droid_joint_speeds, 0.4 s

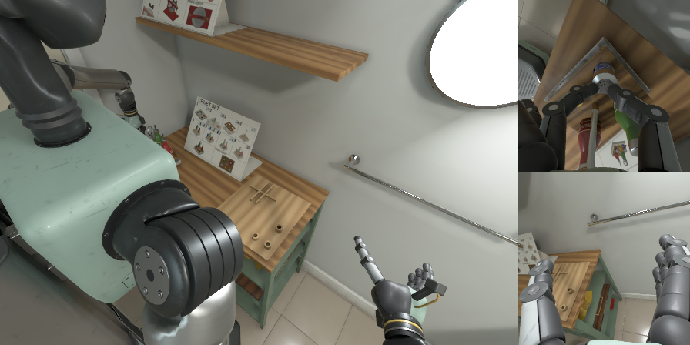R joints -30 24 67 125 -69 13 154, 408 -464 352, 91 35 -21, 30 -92 -25, 126, tips 0 -75 145, 23 74 147, 0 74 147, -23 74 147. L joints 83 77 -112 59 -64 13 -72, 406 701 115, 1 1 -100, 85 52 1, 10, tips 0 14 144, 23 -102 129, 0 -14 147, -23 -96 135. Torso joints 845. Base. Camera 5 -393 851, 57 45 -68, 64 -76 4

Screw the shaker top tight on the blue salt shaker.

[0.00, -0.02, -0.02, -0.02, 0.01, 0.00, -0.04, 0.00, 0.000, 0.000, 0.000, 0.000, 0.000, 0.000, 0.000, 0.000, 0.000, 0.000, 0.000, 0.000, 0.17, -0.04, -0.33, 0.00, 0.14, 0.12, -1.99, 0.93, 0.000, 0.003, 0.001, 0.000, 0.000, 0.000, 0.000, 0.000, 0.000, 0.000, 0.000, 0.000, 0.012, 0.000, 0.000, 0.000]
